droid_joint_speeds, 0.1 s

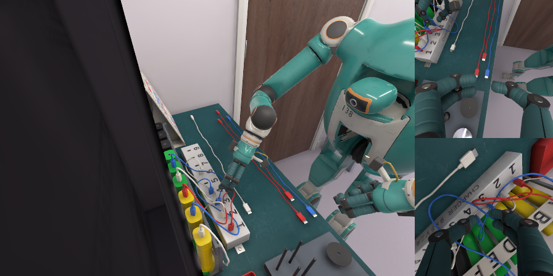R joints 47 26 -34 98 22 -80 0, 582 -90 96, 62 12 -78, 48 72 50, 24, tips 0 -20 145, 12 19 145, -12 23 146. L joints 33 52 -17 122 86 -84 56, 375 139 165, 5 -61 -79, -100 -5 -3, 22, tips 0 20 130, 12 -20 131, -12 -19 131. Torso joints 484. Base. Camera 808 253 633, -34 -68 -65, -88 47 -4

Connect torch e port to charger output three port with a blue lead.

[-0.44, 0.36, 0.40, 0.72, 0.27, -0.27, 0.23, 0.87, 0.000, -0.072, 0.035, 0.000, 0.038, 0.022, 0.000, 0.039, 0.021, 0.25, -0.06, -0.31, 0.05, -0.26, -0.18, 0.20, 0.82, 0.000, 0.000, 0.000, 0.000, 0.000, 0.000, 0.000, 0.000, 0.000, 0.000, 0.000, 0.000, 0.00]
